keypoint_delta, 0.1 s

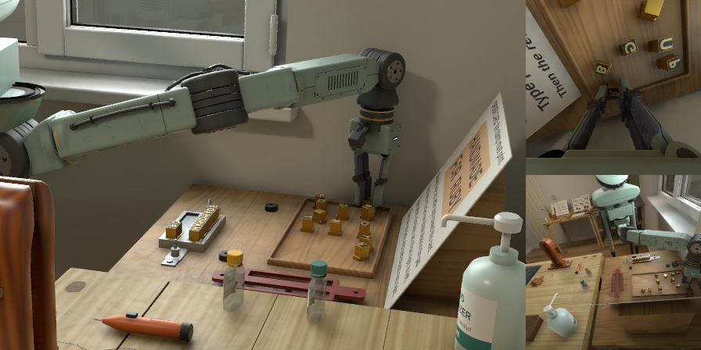R 226 546 1577, 0 100 0, -82 0 57, 17. Base. Camera 585, 1 31 95, 100 -4 0

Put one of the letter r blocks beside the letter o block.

R500484500495500504505500496 B500500500
